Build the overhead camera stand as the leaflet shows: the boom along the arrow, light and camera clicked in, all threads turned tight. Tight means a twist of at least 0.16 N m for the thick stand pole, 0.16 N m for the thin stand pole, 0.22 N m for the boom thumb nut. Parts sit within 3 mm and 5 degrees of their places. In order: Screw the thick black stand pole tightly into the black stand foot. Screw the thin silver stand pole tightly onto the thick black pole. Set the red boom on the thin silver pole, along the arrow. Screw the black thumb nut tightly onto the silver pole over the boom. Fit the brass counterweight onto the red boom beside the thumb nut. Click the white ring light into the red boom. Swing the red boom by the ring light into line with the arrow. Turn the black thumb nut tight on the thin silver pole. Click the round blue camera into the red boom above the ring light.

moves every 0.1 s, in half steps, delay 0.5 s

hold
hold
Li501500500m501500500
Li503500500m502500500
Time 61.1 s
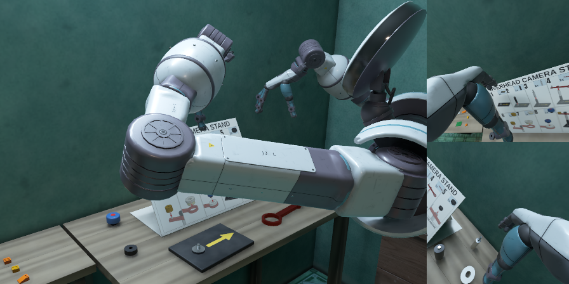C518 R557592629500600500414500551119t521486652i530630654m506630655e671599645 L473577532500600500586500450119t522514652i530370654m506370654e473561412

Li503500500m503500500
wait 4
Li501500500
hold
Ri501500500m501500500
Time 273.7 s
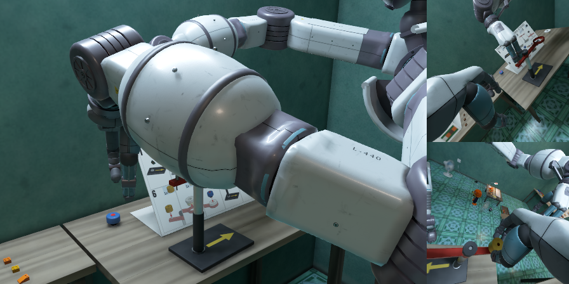C518 R475585475500600500526500403029t521533653i534583654m509582654e543513576 L458573416500600500534500406060t521482653i534402655m509401654e549547325

R500506500
R500516500
R502522500
R500520500
R500518500
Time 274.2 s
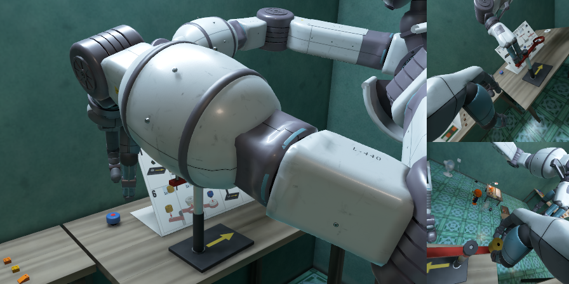C518 R475586475500600500526500403029t521533653i534583654m509582654e543514576 L458573416500600500534500406060t521482653i534402655m509401654e549547325

R500514500
R502508500
hold
R500500500
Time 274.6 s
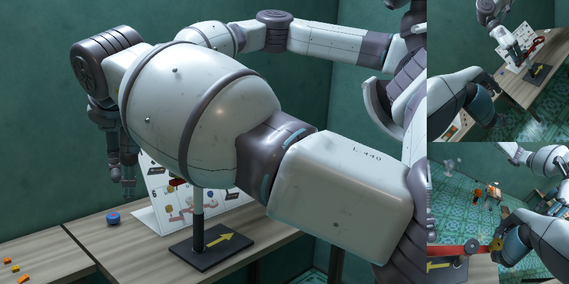C518 R476589475500600500526500403029t521533653i534583654m509582654e542515576 L458573416500600500534500406060t521482653i534402655m509401654e549547325

hold
hold
hold
Rt501511498i499494499m500495499
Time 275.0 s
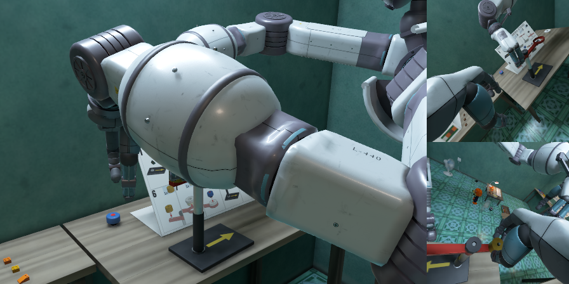C518 R476592475500600500526500403029t521533653i534583654m509582654e542517576 L458573416500600500534500406060t521482653i534402655m509401654e549547325

Rt500501500i500499500m500499500
Rt500499500i500501500m500501500
hold
Rt500500499i500501500m500501500
Ri500501500m500501500
Rt500496500i500505500m500506500
Rt500491500i499509500m500511500
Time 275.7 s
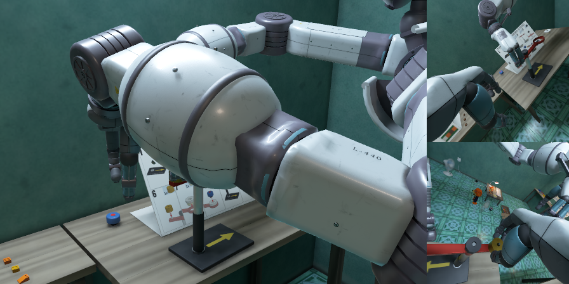C518 R476592475500600500526500403031t521532653i534584655m509583654e542517576 L458573416500600500534500406060t521482653i534402655m509401654e549547325

Ri499507500m500509500
Rt500496500i500503500m500504500
hold
hold
hold
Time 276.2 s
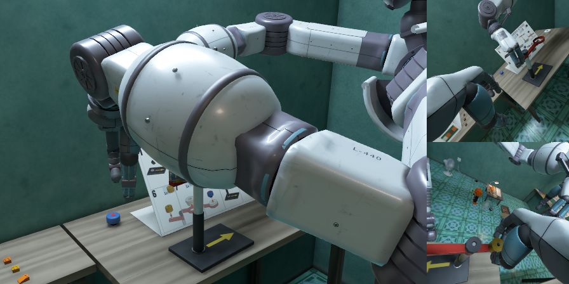C518 R475592475500600500526500403038t521529653i534588655m509587654e542517576 L458573416500600500534500406060t521482653i534402655m509401654e549547325

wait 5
R500486500t501496500i500503500m500503500
R500462500t501493500i500507500m500507500
R506434510500502500500t500490500i500510500m500510500
R516416524t500489500i500511500m500510500
R530420550500504500500t500491500i500508500m500508500
R546446574498508498500
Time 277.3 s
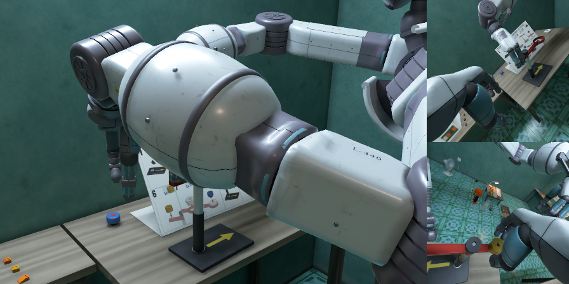C518 R476592475500600500526500403050t521523653i534593655m509594654e542517576 L458573416500600500534500406060t521482653i534402655m509401654e549547325

R556476594498508498500
R560496600500508498500
R560506600500508498500
R560514596500508498500
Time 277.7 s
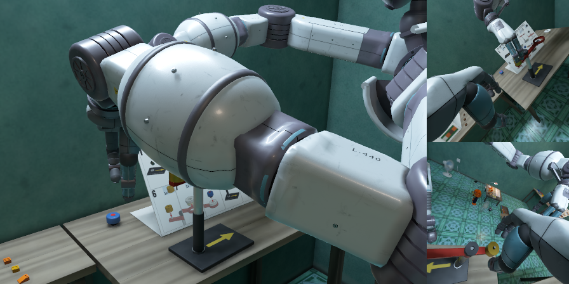C518 R477580477500600500525501403070t521513653i534603655m509604654e545511579 L458573416500600500534500406060t521482653i534402655m509401654e549547325

R560520596500508498500
R560524596500508498500
R558526598500510498500e586504574
R558528598500510498500
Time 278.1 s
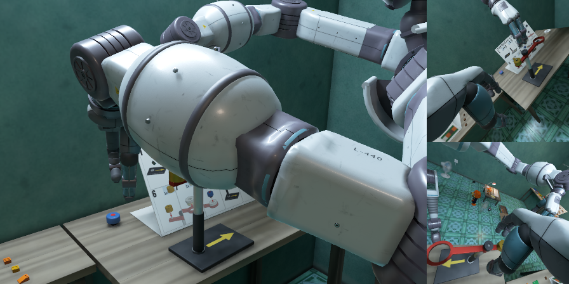C518 R487573495499600500520500402079t521508653i534608655m509608654e557505596 L458573416500600500534501406060t521482653i534402655m509401654e549547324

R558528596500510500500
R558532594500510500500
R556534594502510498500
R556536592502510498500
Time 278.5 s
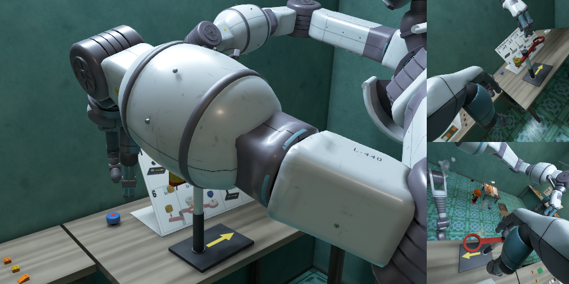C518 R500577514500600500514500401080t521508653i534608655m509608654e573506614 L458573416500600500534501406060t521482653i534402655m509401654e549547324

R556536592500510498500
R558538592500510498500e596518540
R556538592500510498500
R556540592502510500500
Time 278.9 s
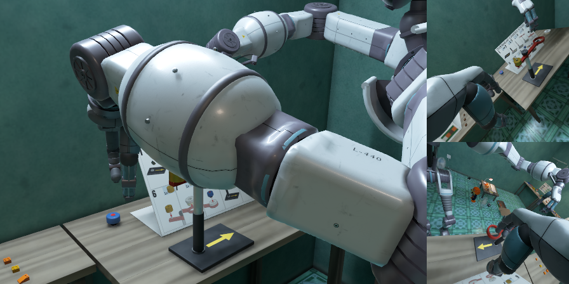C518 R512583534499600499506499400080t521508653i534608655m509608654e592509628 L458573416500600500534501406060t521482653i534402655m509401654e549547324

R556546592502510500500
R554542590500510500500
R554542590500510498500
R554546590500510498500e586524512
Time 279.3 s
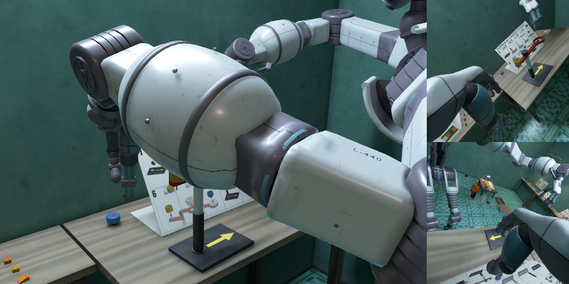C518 R523590553500600499499499400080t521508653i534608655m509608654e612514638 L458573416500600500534501406060t521482653i534402655m509401654e549547324

R554548590502508498500e580522508
R554548588502508500500e578522504
R554548588502508500500e578522502
R554550588500510500500e568522498
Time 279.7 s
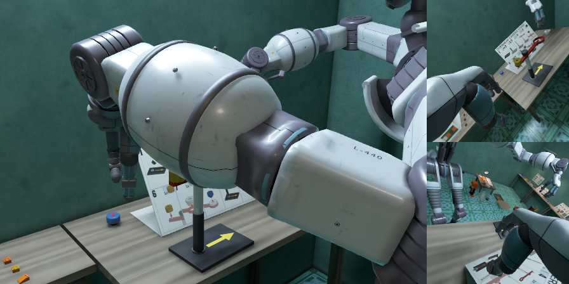C518 R535599572499600500492500400080t521508653i534608655m509608654e632520643 L458573416500600500534501406060t521482653i534402655m509401654e549547324

R552556586500508498500
R550554586502508500500
R552564582502508498500
R550564582502508500500
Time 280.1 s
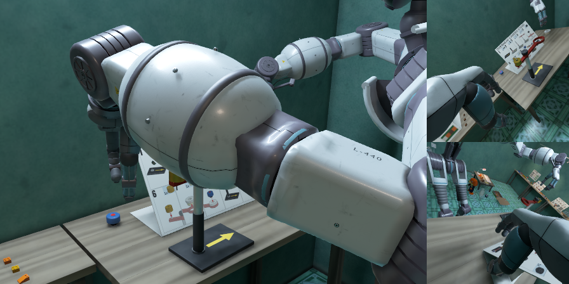C518 R546609590500600500485500401080t521508653i534608655m509608654e649525645 L458573416500600500534501406060t521482653i534402655m509401654e549547324

R542564568500506500500
R530560550500506500500
R516550530
R506540514e490502502
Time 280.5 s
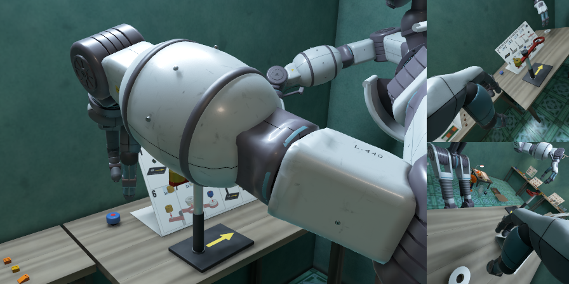C518 R557620608500600499479499402080t521508653i534608655m509608654e663530645 L458573416500600500534500406060t521482653i534402655m509401654e549546324

R500530502e488502502
R498518498e490500502
R500510498502500500500e498504500
Re498500500
